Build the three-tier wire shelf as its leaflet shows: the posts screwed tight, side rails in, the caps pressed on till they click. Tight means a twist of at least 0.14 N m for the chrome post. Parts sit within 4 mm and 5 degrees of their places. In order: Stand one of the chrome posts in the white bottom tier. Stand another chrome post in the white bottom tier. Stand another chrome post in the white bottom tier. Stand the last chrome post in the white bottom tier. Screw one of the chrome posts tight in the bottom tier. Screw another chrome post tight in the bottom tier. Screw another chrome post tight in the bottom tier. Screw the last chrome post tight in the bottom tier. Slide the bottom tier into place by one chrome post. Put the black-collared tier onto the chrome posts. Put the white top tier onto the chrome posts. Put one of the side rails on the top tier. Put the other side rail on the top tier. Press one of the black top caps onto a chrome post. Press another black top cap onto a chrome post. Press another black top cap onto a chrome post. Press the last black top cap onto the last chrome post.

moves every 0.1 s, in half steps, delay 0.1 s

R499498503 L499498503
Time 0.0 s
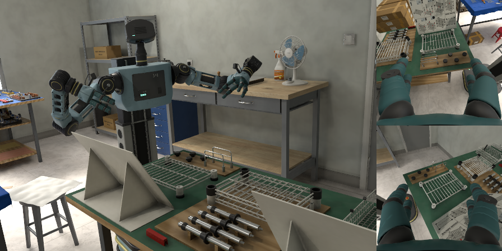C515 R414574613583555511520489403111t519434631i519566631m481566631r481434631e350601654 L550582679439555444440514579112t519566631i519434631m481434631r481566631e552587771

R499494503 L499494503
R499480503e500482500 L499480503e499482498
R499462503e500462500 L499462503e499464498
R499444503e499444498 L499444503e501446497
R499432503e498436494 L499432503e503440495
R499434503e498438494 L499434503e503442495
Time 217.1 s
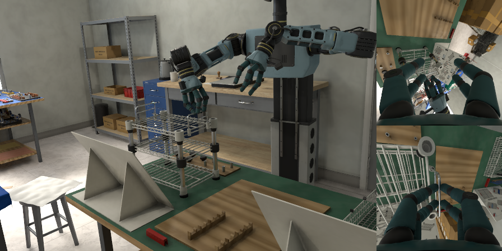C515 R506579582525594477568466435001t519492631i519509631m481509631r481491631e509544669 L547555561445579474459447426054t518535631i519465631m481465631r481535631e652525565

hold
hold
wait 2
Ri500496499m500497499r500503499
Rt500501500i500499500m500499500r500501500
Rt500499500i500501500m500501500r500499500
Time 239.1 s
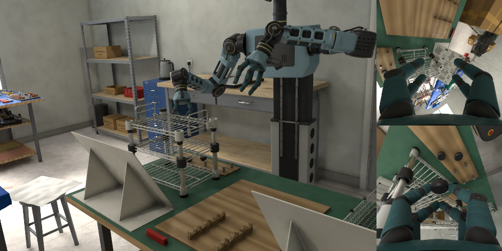C515 R489602656503587451600500506026t518480630i519522631m481505626r481495626e536582738 L547555561445579474459447426054t518535631i519465631m481465631r481535631e652525565

R453382393493498483500
R450432350490498476500
R441472315492502473500
R429490302495508477500t500519492i500468485e435452315
R398486318502520487500
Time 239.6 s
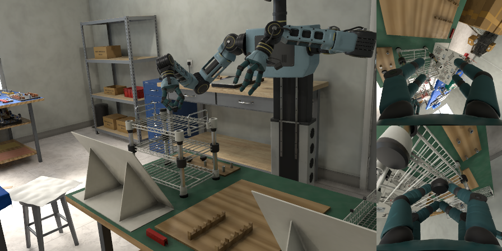C515 R479584631515584447599487507026t518480630i519522631m481505626r481495626e513573719 L547555561445579473459447426054t518535631i519465631m481465631r481535631e652525565

R369476351508534499500
R338454407511546515500
R321438458512552524500
R318442503509554529500
R333460530507552527500
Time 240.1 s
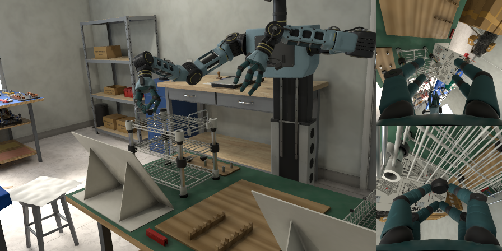C515 R450578607502587450598488483026t518480630i519522631m481505626r481495626e503555688 L547555561445579474459447426054t518535631i519465631m481465631r481535631e652525565

R382504531503538522500
R433542521
R474558510501510510500
R493552504
R501532502
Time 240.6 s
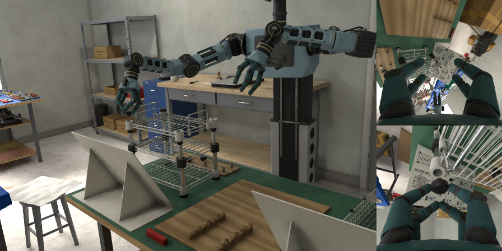C515 R431581611483587453593498464026t518480630i519522631m481505626r481495626e500545684 L547555561445579474459447426054t518535631i519465631m481465631r481535631e652525565

R503514501501502502500
hold
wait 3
R505498503
R503500503
R503502503
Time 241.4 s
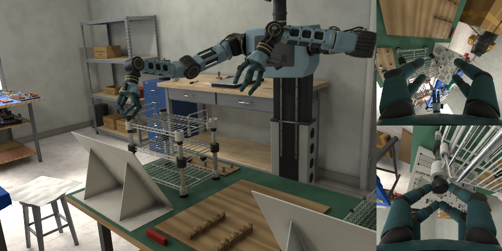C515 R431584611482587454593500463026t518480630i519522631m481505626r481495626e501547684 L547555561445579474459447426054t518535631i519465631m481465631r481535631e652525565

R501506504
R503508503
R503510503
R503512501
R503512501
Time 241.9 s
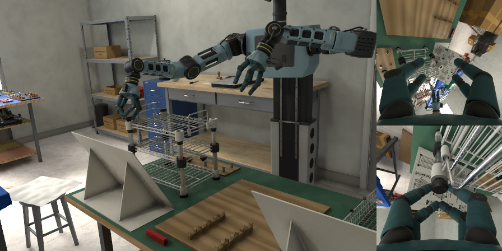C515 R430586612482587454593500463026t518480630i519522631m481505626r481495626e501547684 L547555561445579474459447426054t518535631i519465631m481465631r481535631e652525565

R503512501
R504512501t500519493i499467484
R503512501
R503512501
R503516501
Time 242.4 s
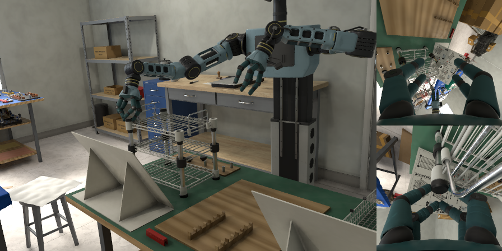C515 R430588612482587454593500463026t518480630i519522631m481505626r481495626e501548684 L547555561445579474459447426054t518535631i519465631m481465631r481535631e652525565

R503518501
R503520501
hold
Rt501521492i499467484m500485491r500515491
R500500500t501523491i500467484m500484491r500516491
hold
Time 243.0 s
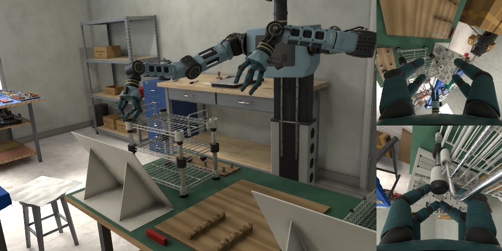C515 R431588612482587454593500463025t518479630i519521630m481505626r481495626e501548683 L548555561445579474459447426054t518535631i519465631m481465631r481535631e652525565

hold
hold
hold
hold
R503498501
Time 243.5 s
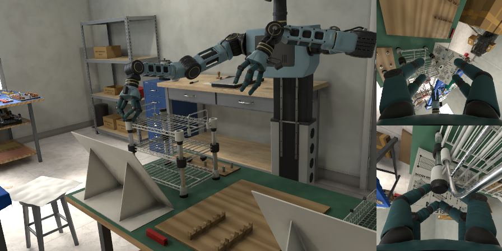C515 R431588612482587454593500463025t519479630i519521631m481505626r481495626e501547683 L547555561445579474459447426054t518535631i519465631m481465631r481535631e652525565

R503494501
R503492501
Rt500522491m500485491r500515491
hold
Rt500521492i501467485
hold
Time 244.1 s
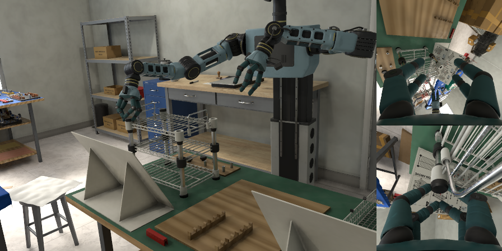C515 R430588611482587454593499463026t519480630i519522631m481505626r481495626e501548684 L547555561445579474459447426054t518535631i519465631m481465631r481535631e652525565

hold
Rt500520492i501467485m500486492r500514492
hold
Ri501468485m500487492r500513492
hold
Rt500510497i501483495m500493497r500507497
R505498503t500499500i500499500m500499500r500500501
Rt500498500i500502500m500502500r500498500
Rt500496500i500504500m500504500r500496500
R503496503t500493500i500507500m500513502r500487502
R503492503t500493500i500506499m500516503r500484503
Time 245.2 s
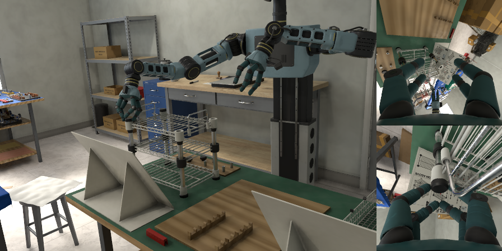C515 R430588611482587454593500463030t519477631i519524632m481507627r481493627e501548684 L547555561445579474459447426054t518535631i519465631m481465631r481535631e652525565

R503482503t500497500i500502499m500515503r500485503
R505468503m500511502r500489502
R513442508500498500500i500498500
R528412521498496501500m500504501r500496501
R555410541496490499500
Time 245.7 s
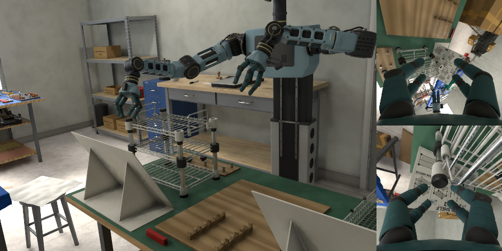C515 R430583612482587454593500463040t519472631i519529631m481525630r481475630e501547684 L547555561445579474459447426054t518535631i519465631m481465631r481535631e652525565

R589434570492484501500
R620468592492478501500
R636490606490476501500
R643500608492474501500
R645508607491472499500e552564639
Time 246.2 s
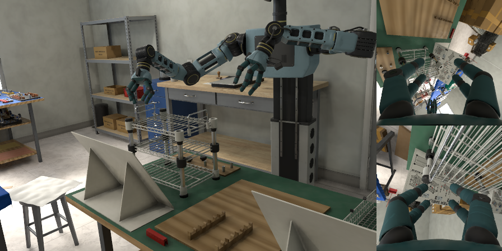C515 R444572622484585449595500470039t519472631i519528631m481527631r481473631e501559704 L547555561445579474459447426054t518535631i519465631m481465631r481535631e652525565

R645522605491470499500e568560629
R642538602491470499500e587560621
R631564597491472499500e606562609
R618590586492474501500e621560596
R599618573494476500500e630554580
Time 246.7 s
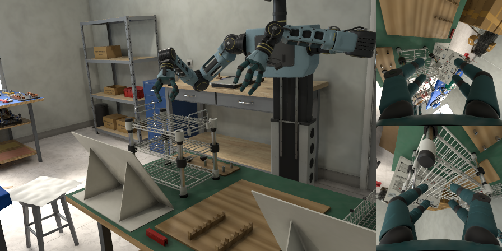C515 R474577644494580440599500489039t519472631i519528631m481527631r481473631e516572730 L547555561445579474459447426054t518535631i519465631m481465631r481535631e652525565

R580638559494478500500e628544564
R563654539496482499500e615532543
R549664522496486499500e595526527
R538666501e568522503
R525666479498494501500e545526482
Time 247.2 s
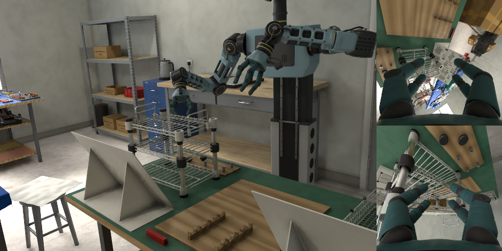C515 R489603654502577436600500503039t519472631i519528631m481527631r481473631e540581743 L547555561445579474459447426054t518535631i519465631m481465631r481535631e652525565

R516656470e527526466
R508644472
R507618481
R504588492
R501554497
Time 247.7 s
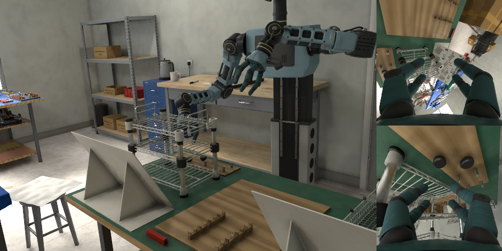C515 R493633650505576435600500507039t519472631i519528631m481527631r481473631e546586738 L547555561445579474459447426054t518535631i519465631m481465631r481535631e652525565

R502528499
hold
hold
hold
R501498502
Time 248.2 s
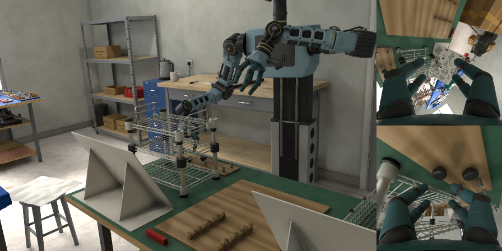C515 R493641649504576435600500506039t519472631i519528631m481527631r481473631e547587736 L547555561445579474459447426054t518535631i519465631m481465631r481535631e652525565

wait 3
R501498502
hold
hold
R502506499
R503514495
R505530490
R506540487
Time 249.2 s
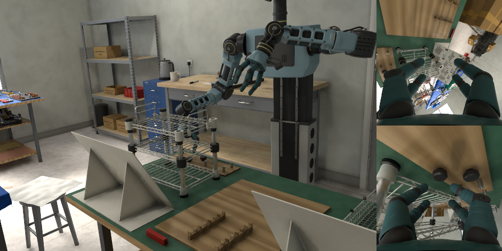C515 R493642649504576435600500506039t519472631i519528631m481527631r481473631e546587736 L547555561445579474459447426054t518535631i519465631m481465631r481535631e652525565

R505540490
R502530493
R503518497
R502508499
hold
